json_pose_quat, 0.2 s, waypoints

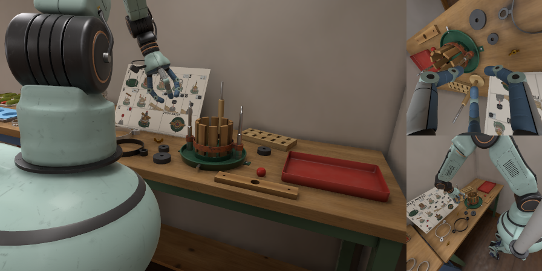R 460 102 193, 1 -43 -90, 74 61 -28, 45, tips 0 -31 146, 26 15 146, -27 16 146. Base. Camera -321 -384 366, 86 39 -32, 42 -91 2
{"arm": {"position": [0.460, 0.102, 0.193], "rotation": [0.091, 0.393, 0.893, -0.198], "gripper": 0.045, "thumb": [0.000, -0.031, 0.146], "index": [0.026, 0.015, 0.146], "middle": [-0.027, 0.016, 0.146]}, "base": [0.000, 0.000, 0.000]}

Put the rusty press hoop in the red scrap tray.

{"arm": {"position": [0.459, 0.074, 0.201], "rotation": [0.110, 0.430, 0.870, -0.214], "gripper": 0.046}}
